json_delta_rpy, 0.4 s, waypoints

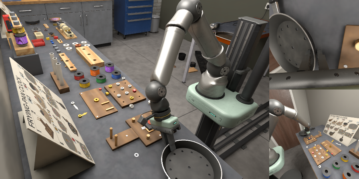R 520 190 21, -5 51 -86, 8 -85 -51, 16. Camera 915 482 600, -48 -67 -57, -84 54 6

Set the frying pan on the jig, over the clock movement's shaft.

{"arm": {"position": {"x": 0.0, "y": -0.2, "z": 4.0}, "rotation": {"roll": 0.0, "pitch": -0.1, "yaw": 0.0}, "grip": 0.00}}
